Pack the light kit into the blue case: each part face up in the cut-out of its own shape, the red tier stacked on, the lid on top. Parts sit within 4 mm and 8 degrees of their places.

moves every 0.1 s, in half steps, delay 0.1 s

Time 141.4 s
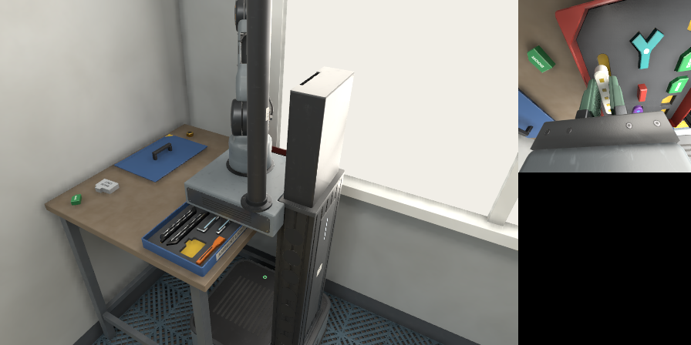C534 R492681565500600500587500450017e493550541

R502526498
R500534500
R500534502
R500530500
R500522498
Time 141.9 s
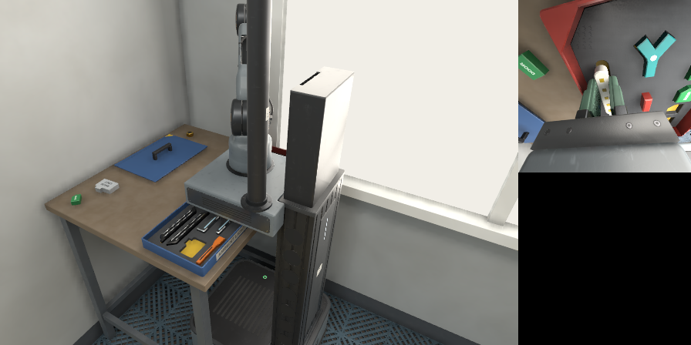C534 R493689565499600499587500450017e493556549

R500516500
R500510500
R500506500
hold
hold
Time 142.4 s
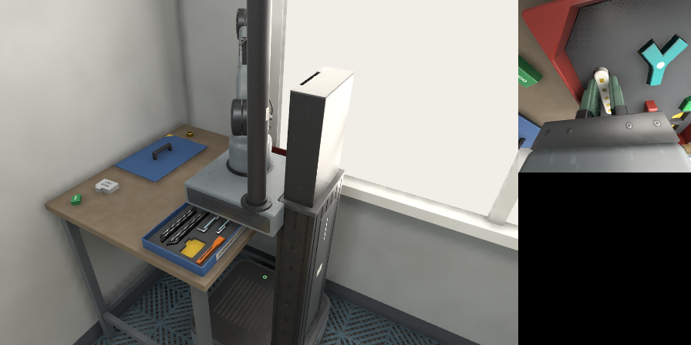C534 R493692565500600500587500450017e493559551

R500502500500500500510
R500502500500500500507
hold
hold
R500492500
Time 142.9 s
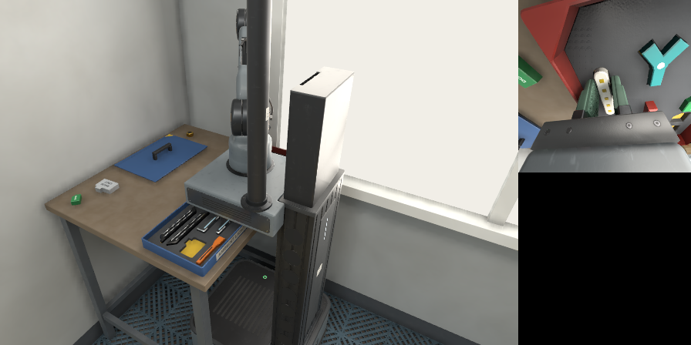C534 R493692565500600500587500450024e493559551

R500480500
R498468502
R494458503
R482462513500504500524
R463478527500510500500
